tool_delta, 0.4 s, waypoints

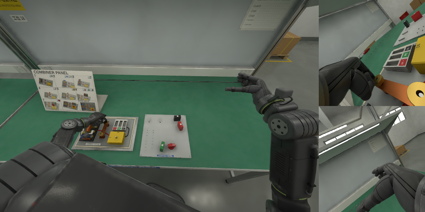R 280 267 336, -65 26 71, 72 -9 69, 81, tips 13 -10 103, 18 89 104, 3 90 105, -11 90 102, -24 88 86. L -357 642 406, 24 91 33, -55 41 -73, 0, tips 17 -37 67, 14 -42 105, 5 -37 63, -8 -33 56, -19 -33 50. Base. Camera 1548, 0 77 64, 100 0 0

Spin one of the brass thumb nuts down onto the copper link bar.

R500500499500500500500 L522508497501500499500t500500500i500501500m500500500r500500500l500500500 B500500500
